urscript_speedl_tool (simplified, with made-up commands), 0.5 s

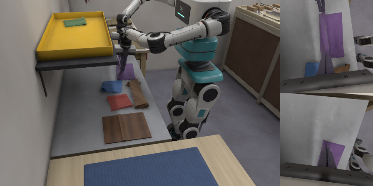R -138 680 1488, -8 98 -16, 97 11 20, 2. L -105 680 1284, -14 98 12, 97 12 21, 2. Base. Camera 756, 1 56 83, 100 -1 0

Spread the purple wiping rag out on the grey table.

right: speedl(in_tool([0.000, -0.065, -0.013, 0.30, -0.01, -0.04]), a=5)
right: rq_move(255)
left: speedl(in_tool([0.002, -0.063, -0.013, 0.30, -0.01, 0.04]), a=5)
left: rq_move(255)
set_base([0.000, 0.000, 0.000])
